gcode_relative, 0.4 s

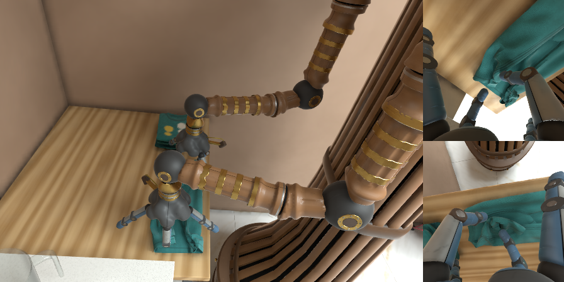R 489 -70 58, 1 0 -100, 73 68 1, 45, tips 0 -32 179, 140 0 163, 0 32 179, -146 0 157. L 510 217 57, 0 0 -100, 13 -99 0, 44, tips 0 32 179, 146 0 157, 0 -32 179, -146 0 158. Camera 415 692 827, 1 -77 -63, -99 -10 12

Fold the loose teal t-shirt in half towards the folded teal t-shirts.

T1 G91 G1 X-1.0 Y3.7 Z35.7 A0.0 B0.0 C0.0 S49.1
T1 M100 (thumb) 0.0 -2.7 0.0
T1 M100 (index) 3.8 0.0 -2.8
T1 M100 (middle) 0.0 1.7 0.0
T2 G91 G1 X5.0 Y-3.9 Z33.6 A0.0 B0.0 C0.0 S48.7
T2 M100 (thumb) 0.0 2.7 0.0
T2 M100 (middle) 0.0 -1.9 0.0
